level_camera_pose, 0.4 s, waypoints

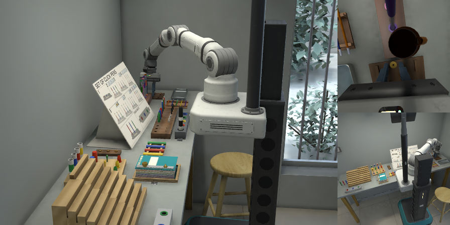R -111 725 2484, -4 98 -19, -98 0 18, 28. Base. Camera 1531, 0 32 95, 100 0 0
R472681871496598481402500518028 B500500500

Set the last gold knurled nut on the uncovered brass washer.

R472682871496598481402500518024
